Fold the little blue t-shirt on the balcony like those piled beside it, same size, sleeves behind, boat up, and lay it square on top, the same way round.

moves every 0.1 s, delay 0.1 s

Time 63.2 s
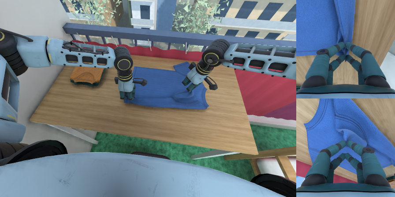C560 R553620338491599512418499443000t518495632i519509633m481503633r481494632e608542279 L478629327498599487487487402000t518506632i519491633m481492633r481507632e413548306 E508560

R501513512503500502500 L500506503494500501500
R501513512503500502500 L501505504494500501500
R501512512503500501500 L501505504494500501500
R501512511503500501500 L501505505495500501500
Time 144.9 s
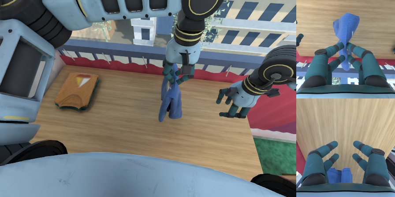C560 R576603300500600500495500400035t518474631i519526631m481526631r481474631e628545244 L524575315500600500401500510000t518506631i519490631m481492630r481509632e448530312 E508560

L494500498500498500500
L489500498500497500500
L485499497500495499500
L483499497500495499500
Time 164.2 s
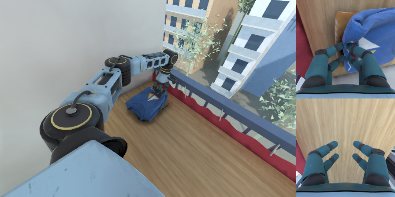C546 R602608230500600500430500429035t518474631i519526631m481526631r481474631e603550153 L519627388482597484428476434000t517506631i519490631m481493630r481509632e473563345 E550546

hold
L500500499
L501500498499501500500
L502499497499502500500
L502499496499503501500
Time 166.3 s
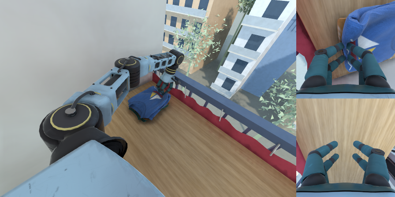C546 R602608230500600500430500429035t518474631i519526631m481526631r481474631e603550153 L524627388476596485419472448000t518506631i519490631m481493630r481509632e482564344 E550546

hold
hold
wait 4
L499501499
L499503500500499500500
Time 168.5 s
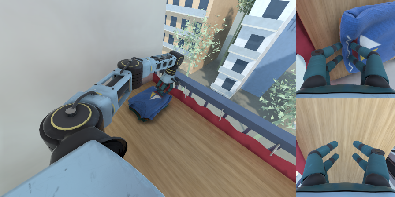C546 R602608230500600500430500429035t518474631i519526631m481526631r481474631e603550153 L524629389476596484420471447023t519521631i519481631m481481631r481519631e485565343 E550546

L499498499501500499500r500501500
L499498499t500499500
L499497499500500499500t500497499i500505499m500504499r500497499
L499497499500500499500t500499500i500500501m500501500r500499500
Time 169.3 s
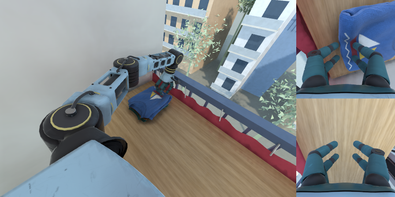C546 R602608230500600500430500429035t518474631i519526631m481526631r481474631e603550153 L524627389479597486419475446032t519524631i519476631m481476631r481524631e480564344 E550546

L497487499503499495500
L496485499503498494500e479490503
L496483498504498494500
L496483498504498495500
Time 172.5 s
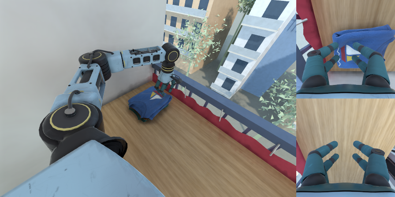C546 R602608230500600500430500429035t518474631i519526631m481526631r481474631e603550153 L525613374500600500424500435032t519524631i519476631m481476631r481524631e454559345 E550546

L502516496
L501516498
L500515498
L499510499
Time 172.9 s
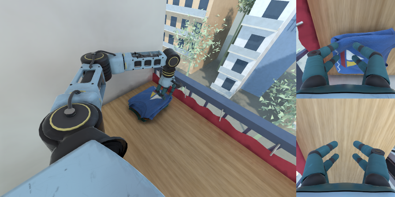C546 R602607230500600500430500429035t518474631i519526631m481526631r481474631e603550153 L526619373500600500424499435032t519524631i519476631m481476631r481524631e455559345 E550546

hold
hold
hold
hold
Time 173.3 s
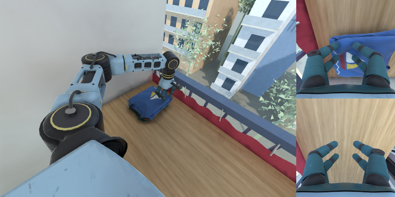C546 R602607230500600500430500429035t518474631i519526631m481526631r481474631e603550153 L526621373500600500424499435032t519524631i519476631m481476631r481524631e455560345 E550546

L500503499
L500505499
L499507499
L499507500
L499507500
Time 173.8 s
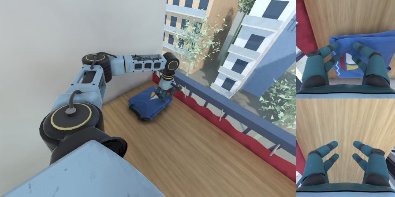C546 R602607230500600500430500429035t518474631i519526631m481526631r481474631e603550153 L526623373500600500424499435032t519524631i519476631m481476631r481524631e455560345 E550546

L500507499
L500507499
L499507499
L499507499501499500500
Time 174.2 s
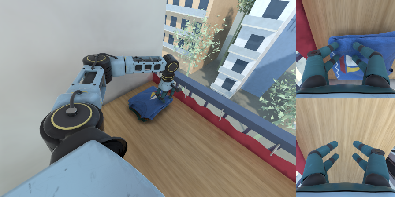C546 R602607230500600500430500429035t518474631i519526631m481526631r481474631e603550153 L526625373500600500424499435032t519524631i519476631m481476631r481524631e455561345 E550546

L499507499
L500507500
L500507500
L500507500
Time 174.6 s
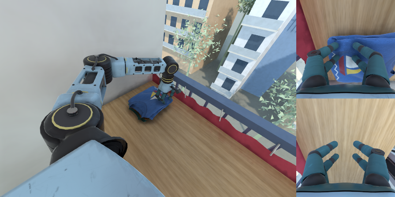C546 R602607230500600500430500429035t518474631i519526631m481526631r481474631e603550153 L526627373500600500424500435032t519524631i519476631m481476631r481524631e456561345 E550546

L499508499
L499501500
hold
L500500500t500501500
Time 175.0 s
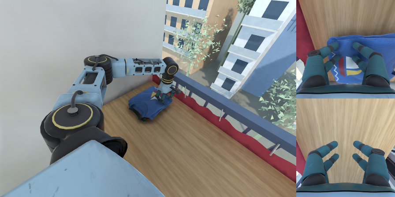C546 R602608230500600500430500429035t518474631i519526631m481526631r481474631e604550154 L526628374500600500424500435032t519524631i519476631m481476631r481524631e456562345 E550546

Lm500499499
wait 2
L499501499
L499498499m500500501r500500501
L499495499i500499501
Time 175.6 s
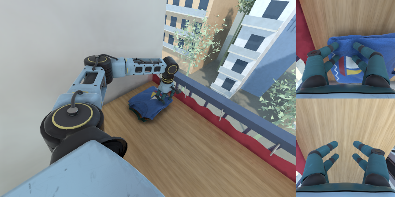C546 R602607230500600500430500429035t518474631i519526631m481526631r481474631e603550153 L526628373500600500424500435032t519525631i519476631m481476630r481524631e456562345 E550546

L499492499
L499490500500500499500
L499488500
L499486499i500500499r500500499
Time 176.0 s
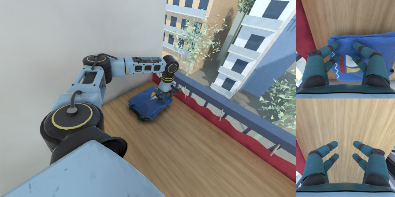C546 R602607230500600500430500429035t518474631i519526631m481526631r481474631e603550153 L526625373500600500424500435033t519525631i519475632m481476631r481525632e455561345 E550546

L499485499500501500500
L499485499
L498486500
L497486501
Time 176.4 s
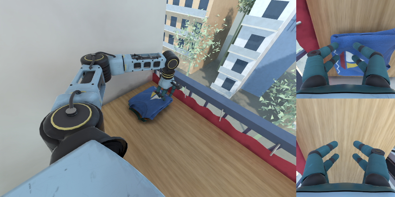C546 R602607230500600500430500429035t518474631i519526631m481526631r481474631e603550153 L526620373501600500424501435033t519525631i519475631m481476631r481524631e454560345 E550546

L495486503
L494486503
L492487504
L491487504
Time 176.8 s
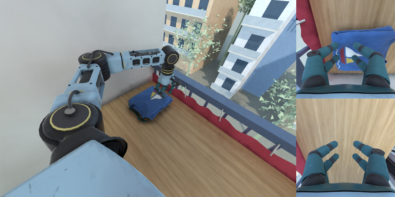C546 R602607230500600500430500429035t518474631i519526631m481526631r481474631e603550153 L525615374500600500424500435033t519525631i519475631m481476631r481524631e453558345 E550546

L490488505
L490489505
L490490506
L490491505
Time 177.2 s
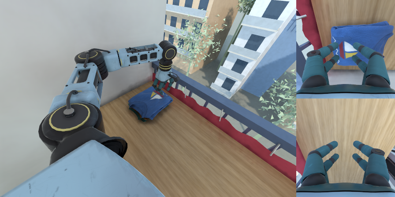C546 R602607230500600500430500429035t518474631i519526631m481526631r481474631e603550153 L521610376501600500424501435033t519525631i519475631m481476631r481524631e451557344 E550546

L491492505
L492494504
hold
hold
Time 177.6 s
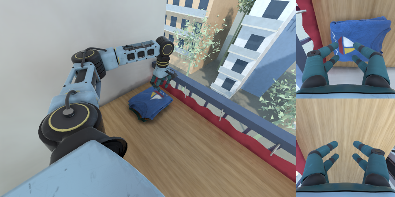C546 R602607230500600500430500429035t518474631i519526631m481526631r481474631e603550153 L518607378501600500424500435033t519525631i519475631m481476631r481524631e449556344 E550546

hold
L499500499
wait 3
L494501502t500512500i500488500m500488499r500512500
L489501504t500515500i500485500m500484499r500516500
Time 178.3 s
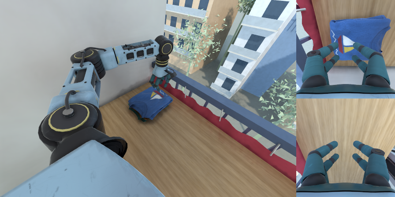C546 R602607230500600500430500429035t518474631i519526631m481526631r481474631e603550153 L518607378500600500424500435034t519525631i519475631m481475631r481525631e449556344 E550546

L484502506m500486500
L481502507
L479503508m500497500r500503500
L479504508
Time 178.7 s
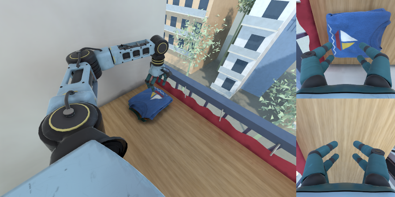C546 R602607230500600500430500429035t518474631i519526631m481526631r481474631e603550153 L512607381500600500424500435062t519539631i519461631m481461631r481539631e446556343 E550546

L480506508
L481507508
L481508507
L483509506
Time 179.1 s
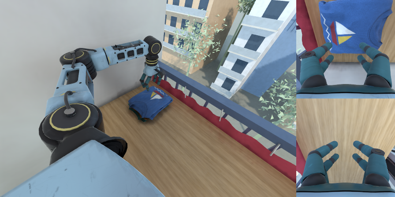C546 R602607230500600500430500429035t518474631i519526631m481526631r481474631e604550153 L505609384501600500424500435063t519539631i519461631m481460631r481540631e442556341 E550546

L485510505
L488510504
L490512503
L491514502
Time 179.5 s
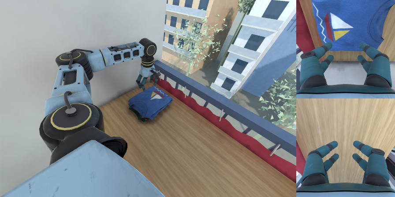C546 R602607230500600500430500429035t518474631i519526631m481526631r481474631e604550153 L500612386500600500424500435063t519539631i519461631m481460631r481540631e439556340 E550546

L493516501
L495516500
L497516500
L497514499
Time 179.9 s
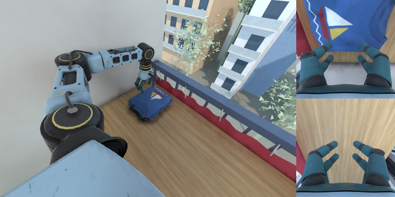C546 R602607230500600500430500429035t518474631i519526631m481526631r481474631e604550153 L498618387500600500424500435063t519539631i519461631m481460631r481540631e438557339 E550546

L498510499
L499505499
hold
hold
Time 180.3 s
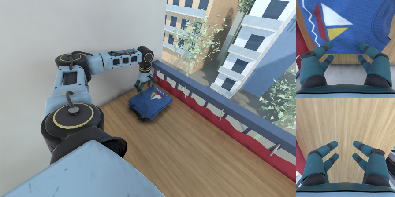C546 R602607230500600500430500429035t518474631i519526631m481526631r481474631e604550153 L498621387500600500424500435063t519539631i519461631m481460631r481540631e438557339 E550546

hold
L500502499
L500505499
L500507499500499500500
L500507499
L499506499
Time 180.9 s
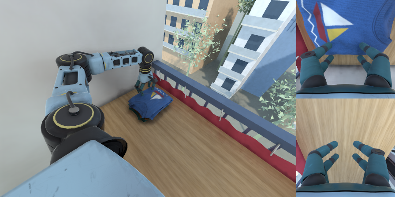C546 R602607230500600500430500429035t518474631i519526631m481526631r481474631e604550153 L498622387500600500424500435063t519539631i519461631m481460631r481540631e438558339 E550546

L499506499
L499507499
L500507499
L500507499
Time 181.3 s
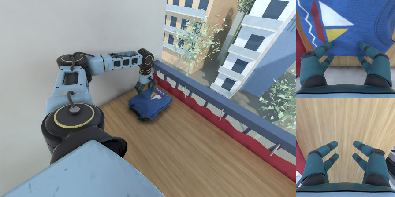C546 R602607230500600500430500429035t518474631i519526631m481526631r481474631e604550153 L498624387500600500424500435063t519539631i519461631m481460631r481540631e438558340 E550546

L500507499
L500507499
L500506499
L500506499
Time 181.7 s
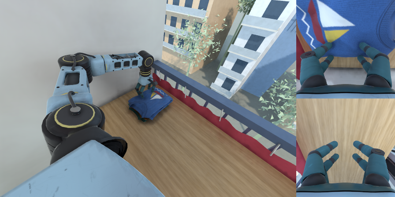C546 R602607230500600500430500429035t518474631i519526631m481526631r481474631e604550153 L498627387500600500424500435063t519539631i519461631m481460631r481540631e439559340 E550546

L500507499
L500507499
L500508499t500501500
L500500499
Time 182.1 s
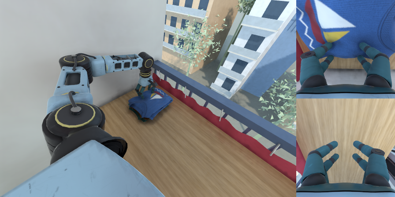C546 R602607230500600500430500429035t518474631i519526631m481526631r481474631e604550153 L498628387500600500424500435063t519540631i519461631m481460631r481540631e439559340 E550546

Li500498500
Li500498501
Lt500500501
L499501499
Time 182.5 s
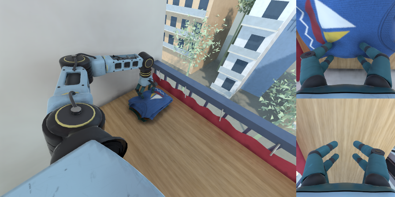C546 R602608230500600500430500429035t518474631i519526631m481526631r481474631e604550153 L498628387500600500424500435063t519540631i519461631m481460631r481540631e439559340 E550546

hold
L499501499
L500498499
L500493499
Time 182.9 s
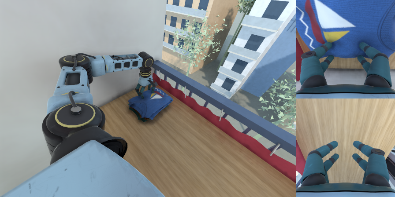C546 R602607230500600500430500429035t518474631i519526631m481526631r481474631e604550153 L498628387500600500424500435063t519540632i519460631m481460631r481540631e439559340 E550546

L500489499
L499486499t500501499
L499484499500500501500t500500499
L499483499i500500499
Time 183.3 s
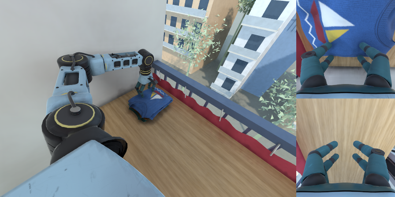C546 R602607230500600500430500429035t518474631i519526631m481526631r481474631e604550153 L498624387500600500424500435065t519540631i519459632m481460631r481540631e438558339 E550546

L500483499
L501483499
L502483497
L503483496
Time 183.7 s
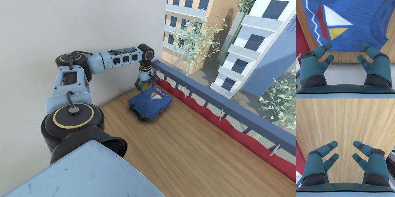C546 R602607230500600500430500429035t518474631i519526631m481526631r481474631e604550153 L498618387500600500424500435064t519540631i519460631m481460631r481540631e438557339 E550546

L504483495
L505483494
L507483492
L509483490
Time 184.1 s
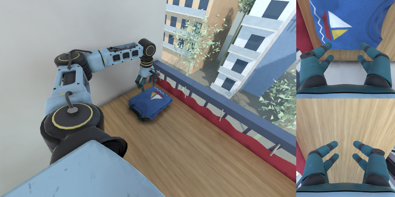C546 R602607230500600500430500429035t518474631i519526631m481526631r481474631e604550153 L500611385500600500424500435064t519540631i519460631m481460631r481540631e438556340 E550546

L510483489
L511484488
L512485487
L512487487
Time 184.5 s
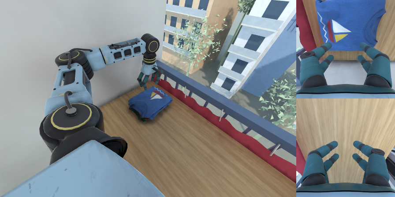C546 R602607230500600500430500429035t518474631i519526631m481526631r481474631e604550153 L503605382499600500424500435064t519540631i519460631m481460631r481540631e439556340 E550546

L513488487
L513489487
L513490487
L511491487
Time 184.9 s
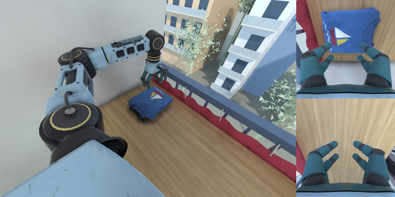C546 R602607230500600500430500429035t518474631i519526631m481526631r481474631e604550153 L508601377499600500424500435064t519540631i519460631m481460631r481540631e441555341 E550546

L510493488
L508494490
L505497494
L503499497
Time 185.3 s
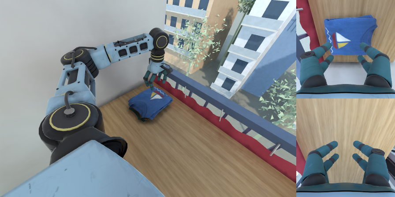C546 R602607230500600500430500429035t518474631i519526631m481526631r481474631e604550153 L512598374499600500424500435064t519540631i519460631m481460631r481540631e443555342 E550546

hold
hold
hold
R499500499t500493500i500507500m500507500r500493500 L500499494t500507500i500494500m500493500r500507500
R499499499t500481500i500519500m500519500r500481500 L501499489t500519500i500482500m500481500r500519500
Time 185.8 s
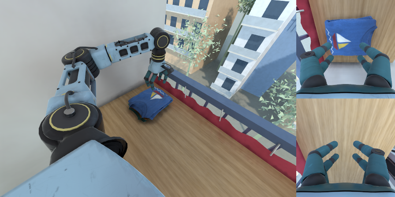C546 R602607230500600500430500429036t518474631i519526631m481526631r481474631e604550153 L512598373499600500424500435065t519540631i519459631m481460631r481540631e444555342 E550546

R499497498t500470500i500530500m500530500r500470500 L502498484t500524500i500476500m500475500r500525500
R499496498t500467500i500534500m500534500r500466500 L503497482t500517500i500480500
R499496498 L503496480t500509500
R499496499 L504496479
